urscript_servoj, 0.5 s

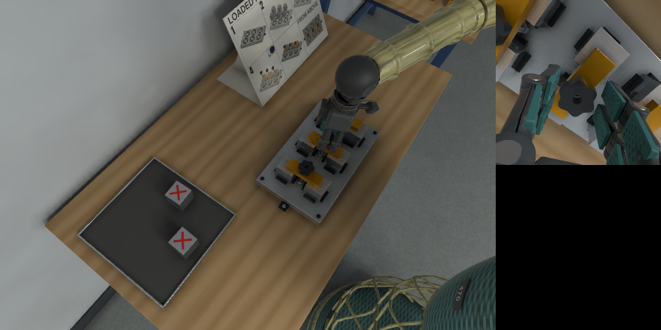R joints 98 63 82 129 -89 -87 -134, 567 -249 101, 1 -1 -100, -34 94 -1, 49. Torso joints 623. Base. Camera 497 288 855, 24 -40 -88, -84 -55 2
servoj([1.7101, 1.1043, 1.4270, 2.2587, -1.5481, -1.5180, -2.3441])
rq_move(144)
set_torso([0.623])
set_base([0.000, 0.000, 0.0000])

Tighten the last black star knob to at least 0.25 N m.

servoj([1.7314, 1.1022, 1.4090, 2.2570, -1.5391, -1.5133, -2.2326])
rq_move(199)
set_torso([0.620])
